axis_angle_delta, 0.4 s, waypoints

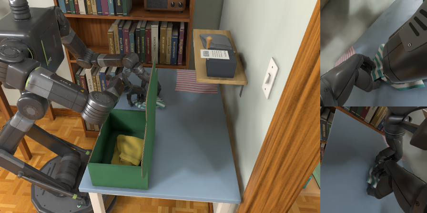R 402 121 776, 2 3 -100, 63 78 4, 42, tips 14 18 124, 21 75 126, 4 75 126, -12 75 122, -27 77 109. L 483 194 776, 6 -2 -100, -96 27 -6, 42, tips 15 -19 124, 21 -75 125, 4 -75 125, -12 -75 122, -28 -77 109. Base. Camera 526 -984 1623, 1 78 -62, 100 0 1

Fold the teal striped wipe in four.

right position: 0.2 0.2 -0.2; rotation: 0.96 -0.23 -0.17 0.1; gripper: 2.2; thumb: 0.2 1.5 -0.2; index: 0.0 -0.8 -0.1; middle: 0.0 -0.5 -0.1; ring: 0.0 -0.7 0.0; little: 0.0 -0.7 0.0
left position: 0.3 -0.1 -0.2; rotation: 0.33 0.94 -0.13 0.3; gripper: 2.3; thumb: 0.1 -1.4 -0.3; index: -0.1 0.8 -0.1; middle: 0.0 0.5 -0.1; ring: 0.0 0.7 0.0; little: 0.0 0.6 0.0
base: 0.0 0.0 0.0
